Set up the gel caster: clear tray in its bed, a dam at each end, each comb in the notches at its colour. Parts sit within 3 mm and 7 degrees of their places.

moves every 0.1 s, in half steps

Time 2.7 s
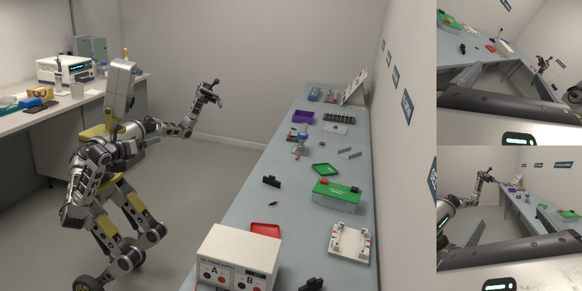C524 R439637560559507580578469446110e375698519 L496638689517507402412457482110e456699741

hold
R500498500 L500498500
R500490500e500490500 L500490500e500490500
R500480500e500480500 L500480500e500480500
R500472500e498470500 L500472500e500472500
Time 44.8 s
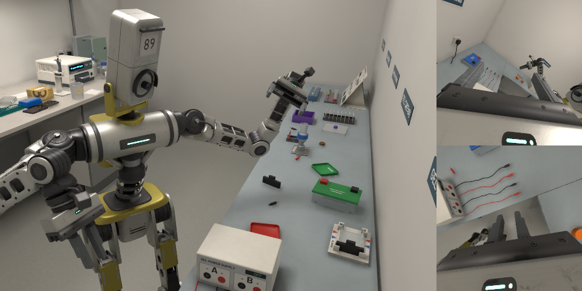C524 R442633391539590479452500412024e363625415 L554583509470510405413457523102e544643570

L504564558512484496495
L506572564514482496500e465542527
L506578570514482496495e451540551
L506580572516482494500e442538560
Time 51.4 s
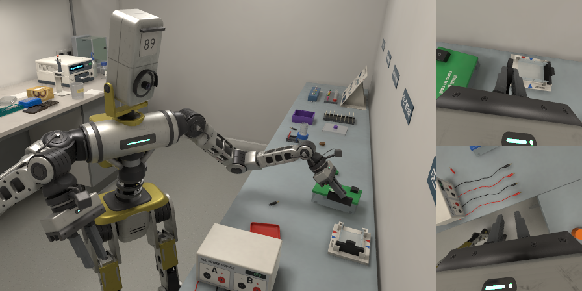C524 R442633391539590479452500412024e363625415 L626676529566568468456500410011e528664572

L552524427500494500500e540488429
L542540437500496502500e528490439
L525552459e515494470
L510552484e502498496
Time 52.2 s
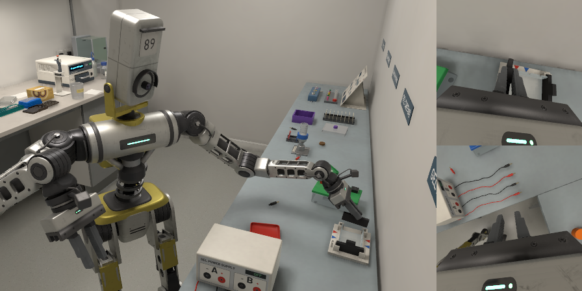C524 R442633391539590479452500412024e363625415 L636687515567568470459500409011e535661561

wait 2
L498502500
L498508500
L500510500
L500512500
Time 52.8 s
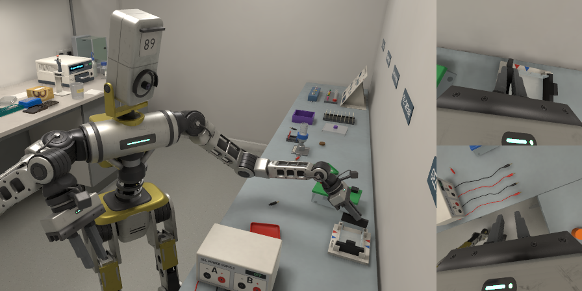C524 R442633391539590479452500412024e363625415 L636689515566569470459500409011e534662561

L498508500
L498508498
L500508498
L500510500
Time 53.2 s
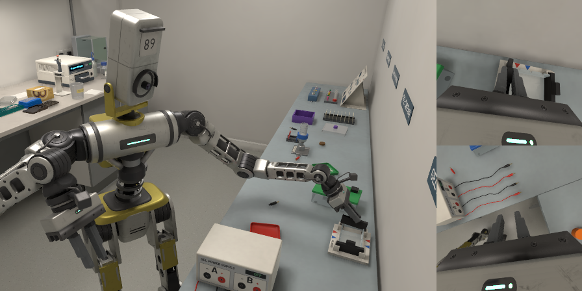C524 R442633391539590479452500412024e363625415 L635691515567569470459500409011e534662561

L500510500
L502508500
L504502498
L502502498498500496500
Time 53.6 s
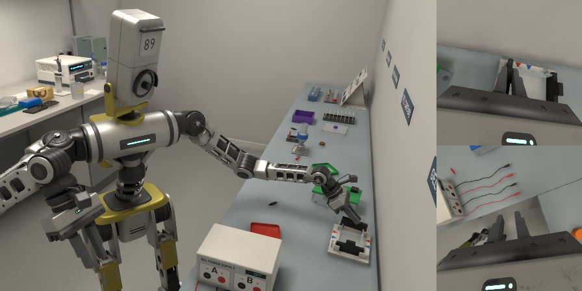C524 R442633391539590479452500412024e363625415 L636692515566569470459500409011e534663560

L498506500496500492500
L498508502496500490500
L498510502498500492500
L498510500498500494500
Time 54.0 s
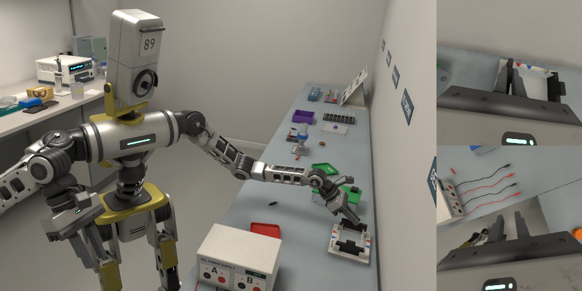C524 R442633391539590479452500412024e363625415 L635694515570564469459500409011e531665562

L498510500498498496500
L498510500
L500510500
L500510500
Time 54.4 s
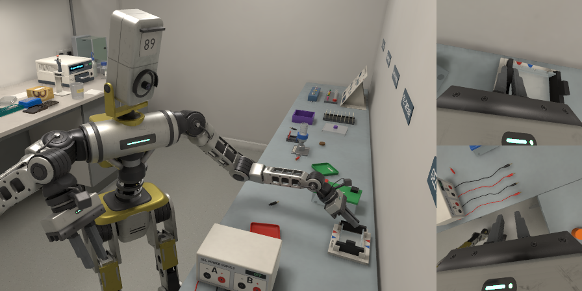C524 R442633391539590479452500412024e363625415 L635696515572562469460500408011e530666562

L500510500
hold
hold
L500502500500502500513
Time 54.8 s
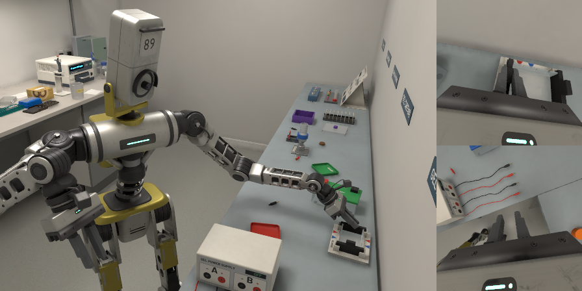C524 R442633391539590479452500412024e363625415 L635697515572562469460500408011e530666562

hold
hold
hold
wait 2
L498468500
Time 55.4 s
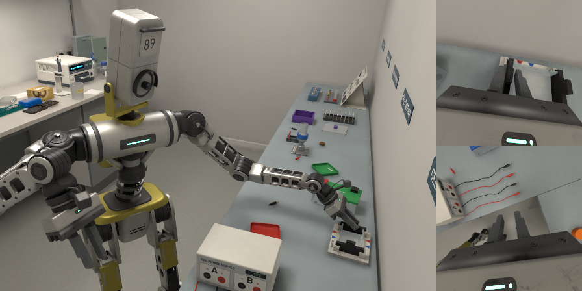C524 R442633391539590479452500412024e363625415 L635697515571562468459500409024e530666562

L492436502
L470422507500504500500
L446424509500510500500e481500547
L426432512500514500500e469504553
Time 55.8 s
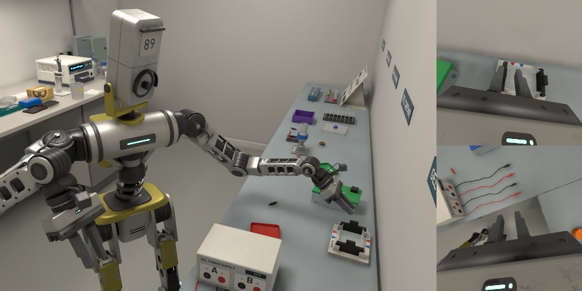C524 R442633391539590479452500412024e363625415 L627680517570562465455500411024e528665569

L414442514500516500500e461506555
L410448514500516502500
L408448514500516502500
L408448516500516500500
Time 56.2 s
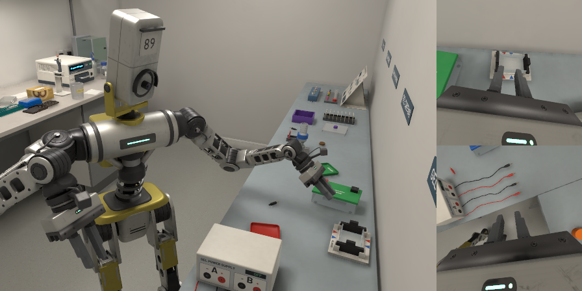C524 R442633391539590479452500412024e363624415 L607668520565562457445500417024e520666580

L408448516500518500500
L410448514500518502500
L414450514500516502500
L426458512500514500500
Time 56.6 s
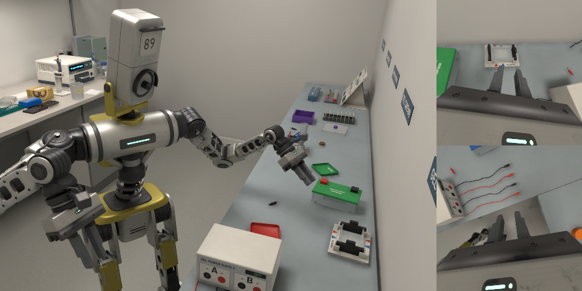C524 R442633391539590479452500412024e363624415 L588657523560562449435500424024e512666588

L442468510500510500500
L468482505
hold
hold
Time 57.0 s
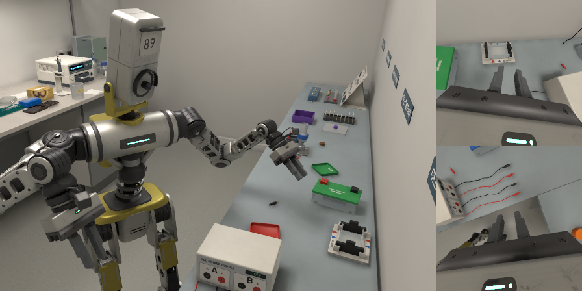C524 R442633391539590479452500412024e363624415 L582653524558562447433500426024e509667590

hold
hold
B497500497
B491500491
B485500485
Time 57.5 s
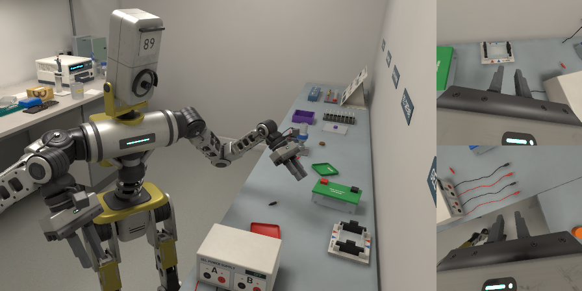C524 R441633392538590479452500412024e361624417 L581654523558562447432500427024e509666590

B479500478
L500500500500502500500 B473501472
R498500500 B467501466
B462501461
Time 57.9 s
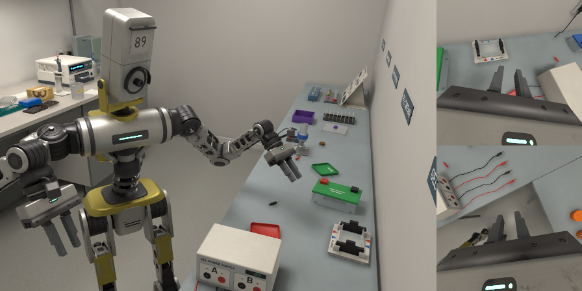C524 R423633401536590475444500417024e346624432 L574654520552562442425500433024e508666593

L498498500 B457502456
R498500502 B452503451
B447503446
R498498502 B444503442
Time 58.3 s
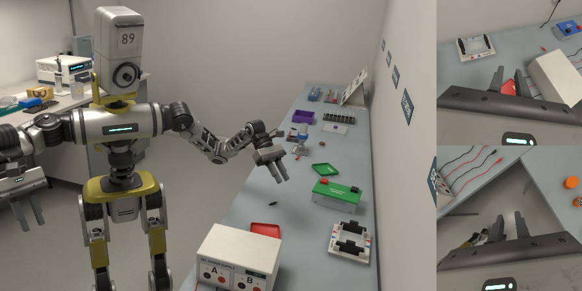C524 R397633418533590471434500425024e322624464 L563653517544562436417500444024e507666598

B440503438
L500500500 B437503435
B434504432
B432505430
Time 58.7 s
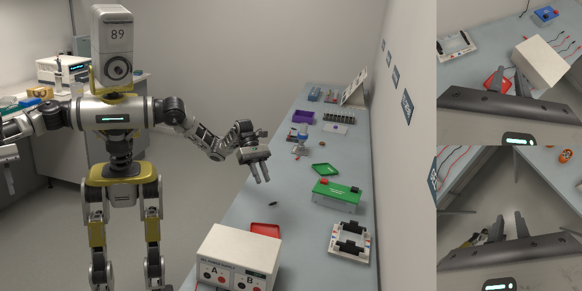C524 R359633454526590464419500441024e298624510 L543653514529562427407500463024e506666604

B430505428
B429505427
L500500500 B429505426
B429505425
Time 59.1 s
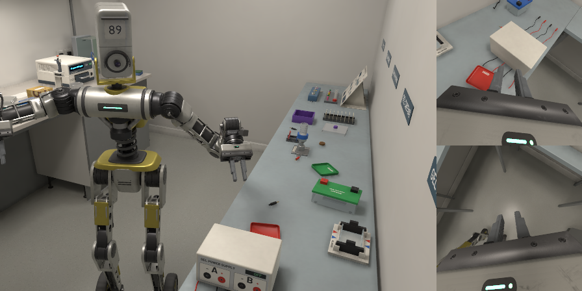C524 R334633493519590460409500458024e283624567 L525653515514562423402500482024e507666612

B429505426
B429505427
B431504429
B433504431
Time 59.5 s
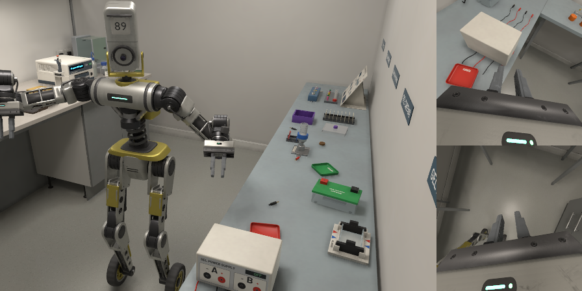C524 R312633549508590456402500483024e281624626 L503653522494562422400500508024e510666620

B436504433
B438504436
B442503440
B446503444
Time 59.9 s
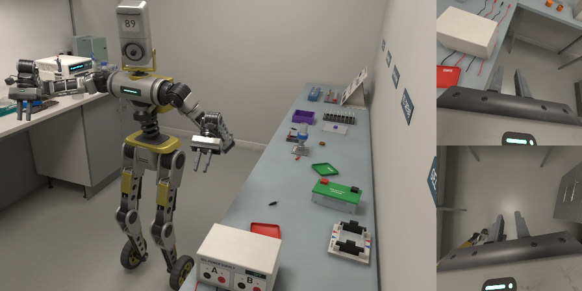C524 R306633590500590456400500500024e291624677 L489653530481562424403500525024e514666625

B450503448
L502502500 B454502453
B459501458
R500500498 B465501464
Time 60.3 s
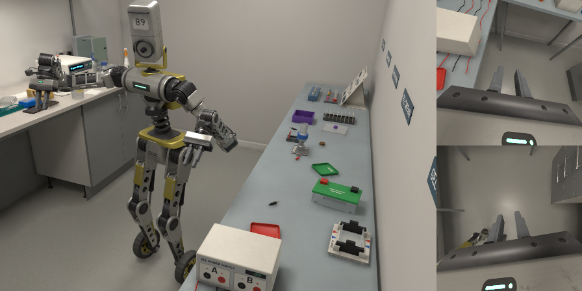C524 R307633631492590456402500517024e304624713 L478653540468562428409500541024e517666629

L500500498 B470501469
B476501475
B482500481
B488500488
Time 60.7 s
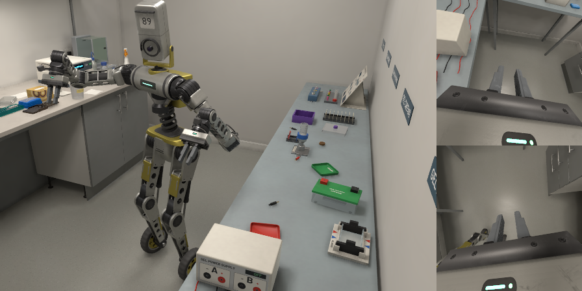C524 R310633649489590457403500525024e314624732 L473653545462562431412500548024e519666631

R500502496 L500502498 B494500494
B496500499
B493500504
B485500508
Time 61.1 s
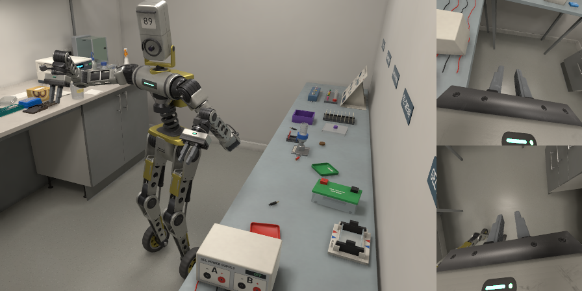C524 R312633651489590458403500526024e316624734 L474654547462562432413500549024e521666633

L502498504 B476500512
B468499515
B462499519
B456499522
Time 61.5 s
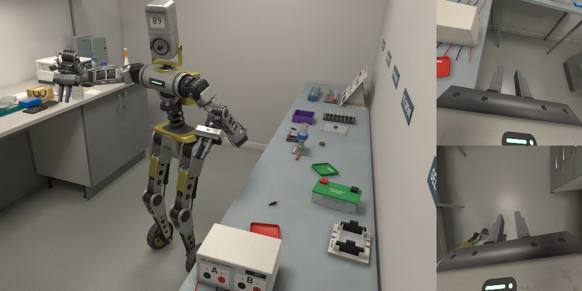C524 R323633656491590457402500521024e323624739 L489653559465562430411500545024e532666647

L502500500 B450499525
R502498500 B445499528
B440498530
R500500500 B437498531
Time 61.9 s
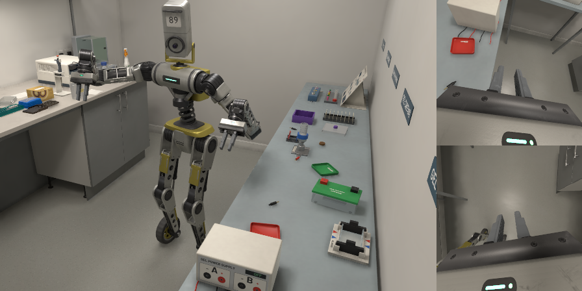C524 R342633664494590456401500513024e335624747 L517653582471562427407500537024e552666673

B434498533
B432498535
B430498535
B430498535
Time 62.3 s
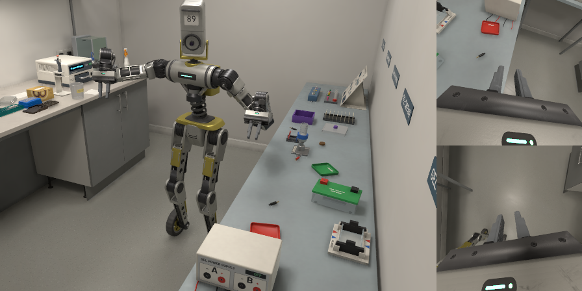C524 R365633678499590456400500502024e350624759 L548653614479562425404500527024e573666709

L500500502500498500500 B431498535
L500500500 B432497534
L500500500500500500500 B434498533
B437498532
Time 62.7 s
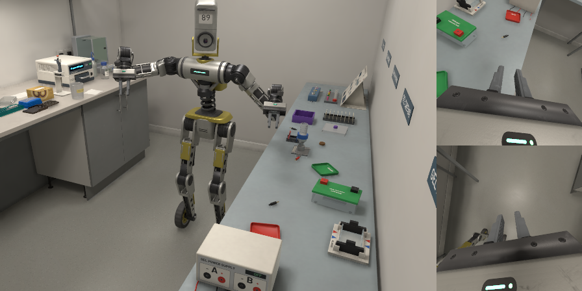C524 R387633694504590456400500492024e363624773 L575653650487562423401500516024e590667747

B441498530
B445498527
L498500498 B451499525
B457500522
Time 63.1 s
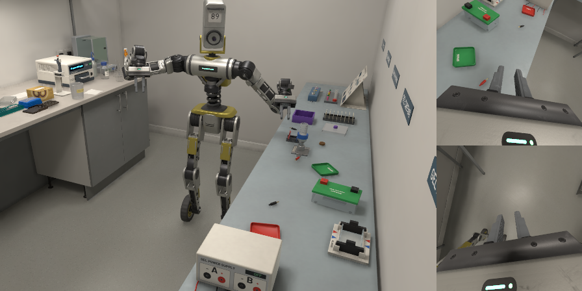C524 R403633709507590456401500483024e372624785 L594653681494562422400500508024e600667779

B463500518
L498500496 B470499515
R498500500 B477499512
B485500508
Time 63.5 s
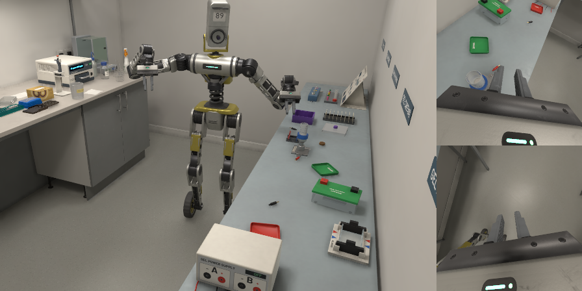C524 R412633717509590457402500479024e377624793 L604653699498562422400500503024e606666797

B493500504
hold
R498502498
hold
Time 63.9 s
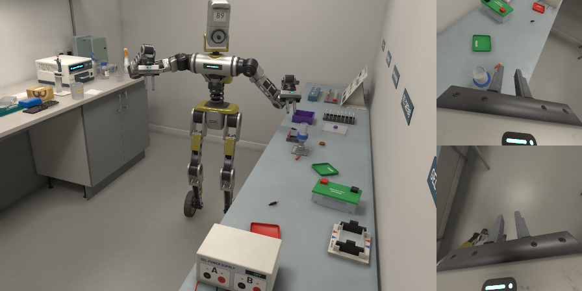C524 R413633718510590457402500478024e378624793 L605653701498562422400500502024e606666799

hold
hold
hold
L511498520500504500500
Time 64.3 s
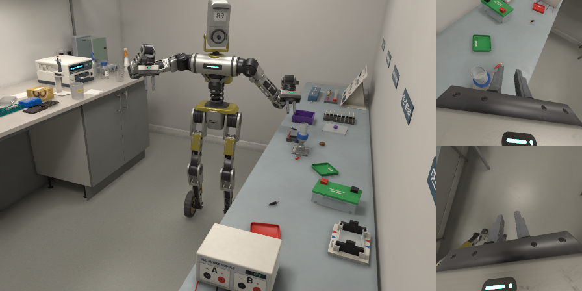C524 R413633718510590457402500478024e378624793 L605653701498562422400500502024e606666799

L525500543502508500503
L536510563502512500500
L540524573504514500500
L542536575504514500500
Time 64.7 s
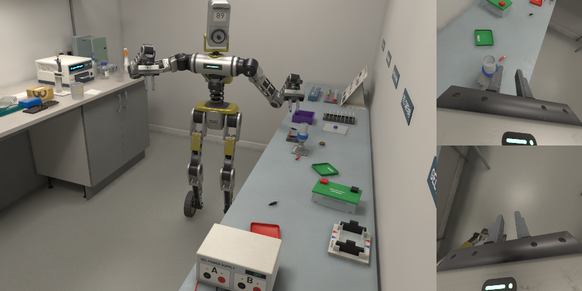C524 R413633718510590457402500478024e378624793 L612656714492563423401500510027e602668809

L542542573504514500500
L540550571504512500500
L538556567502512498503
L536562563502512498500
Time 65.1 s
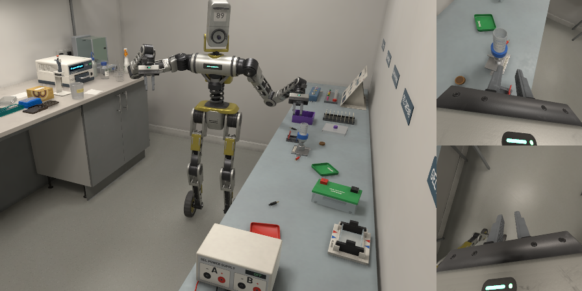C524 R413633718510590457402500478024e378624793 L621666730485565426402500520030e595670821

L534566559504512500500
L534568557504512500500
L531566555502510498500e478504519
L523558543502508498500e480506511
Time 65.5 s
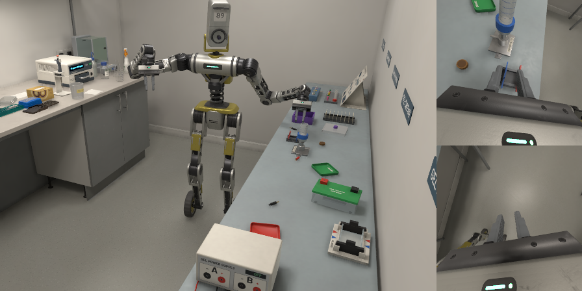C524 R413633718510590457402500478024e378624793 L628681743479566428404500529030e589670827

L515544526
L506526512502502500500
hold
hold
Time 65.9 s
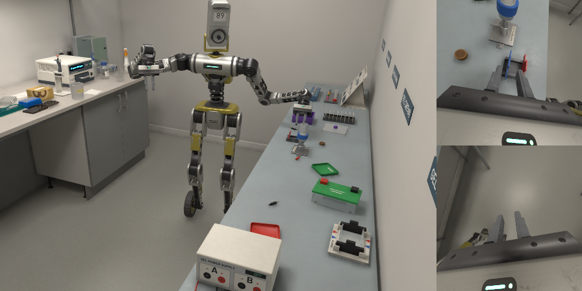C524 R413633718510590457402500478024e378624793 L630687747477567429405500531030e587671828

hold
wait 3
L502498498
hold
L500500500
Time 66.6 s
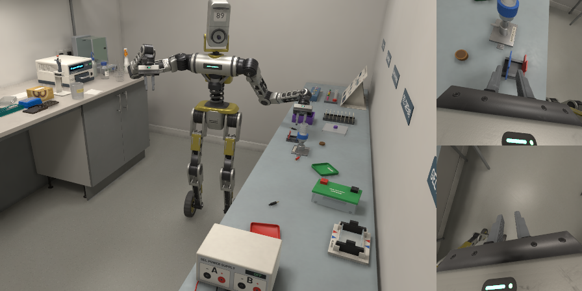C524 R413633718510590457402500478024e378624793 L630687746477567429405500531030e588670828

hold
L498504496
L493518480500502500500
L487536462
L485542456500502500500
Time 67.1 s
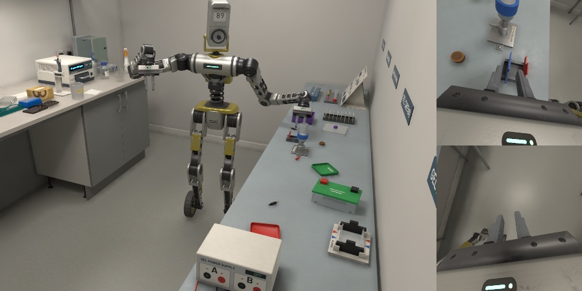C524 R413633718510590457402500478024e378624793 L629691742476567430405500532030e588672825

L487538458
L489530466
L491524474
L496514486
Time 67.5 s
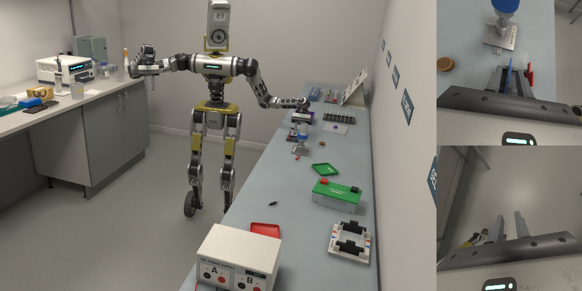C524 R413633718510590457402500478024e378624793 L626698734476567430405500532030e587674821

hold
hold
L500500502500500500470
hold
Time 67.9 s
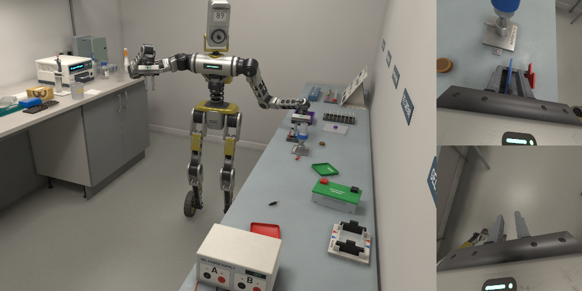C524 R413633718510590457402500478024e378624793 L626699734476567430405500532023e587675821

hold
L500500500
hold
hold
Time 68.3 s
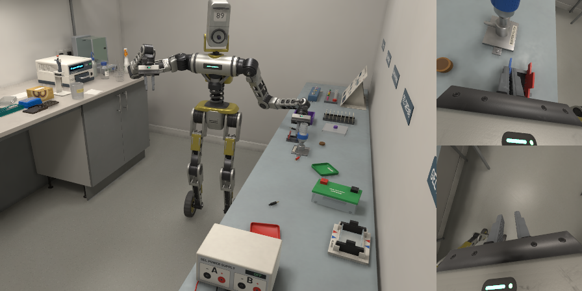C524 R413633718510590457402500478024e378624793 L626699734476567430405500532004e587675821

L500472500
L500442500e516492500
L498420502e522488499
L496408502e528482499
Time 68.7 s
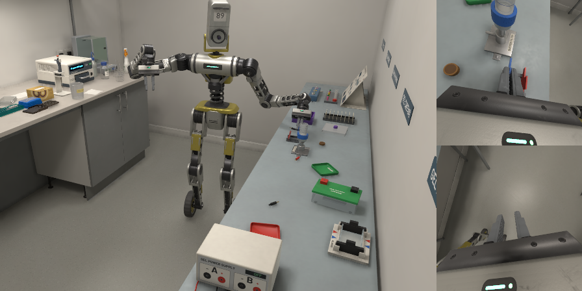C524 R413633718510590457402500478024e378624793 L626688734476567430405500532004e590673821

L492404504
L488404508
L486406510
L486406510
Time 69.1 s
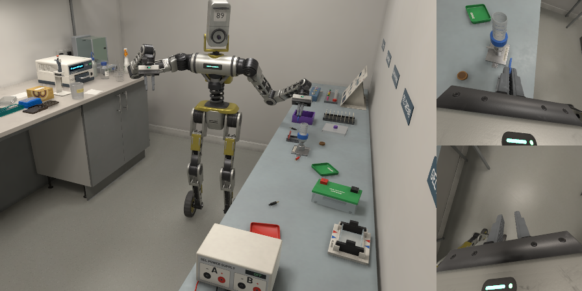C524 R413633718510590457402500478024e378624793 L624667736477567430405500532004e597667822

L484406510
L484410510
L488426508e536468497
L492446504e528464509
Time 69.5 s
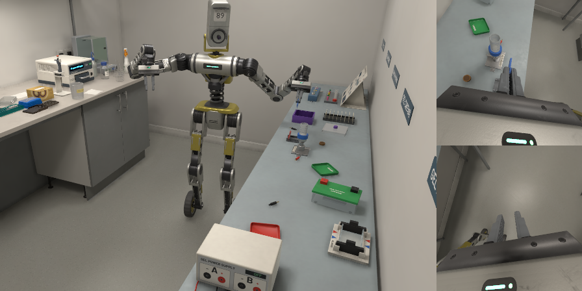C524 R413633718510590457402500478024e378624793 L620647738476567430405500532004e605660821

L496470502e516476510
hold
hold
hold
hold
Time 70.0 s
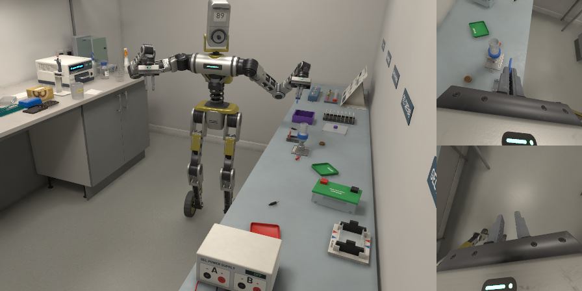C524 R413633718510590457402500478024e378624793 L620644738476567430405500532004e607657822

hold
B503500500
B508500500
B514500501
L498500498 B520500502
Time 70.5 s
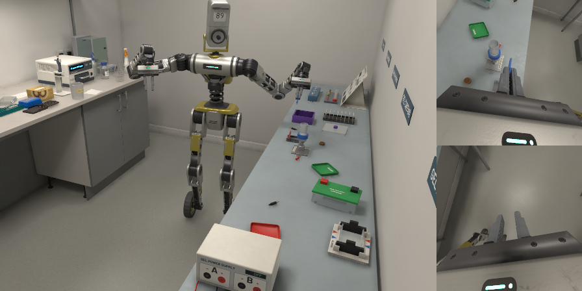C524 R412633715510590457403500478024e377624790 L619644736476567430405500532004e607657819

B526500502
B531500502
B536500502
B540500502
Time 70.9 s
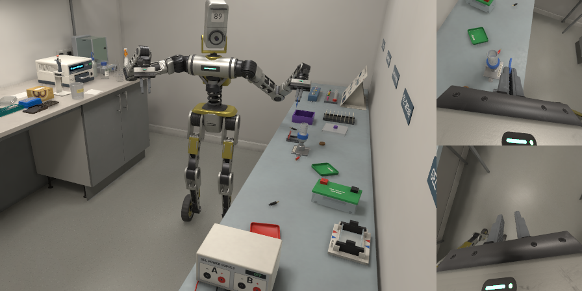C524 R410633702510590457403500477024e374624776 L616644723477567430405500531004e603657807

B545500503
B549500503
B554500503
B557500504
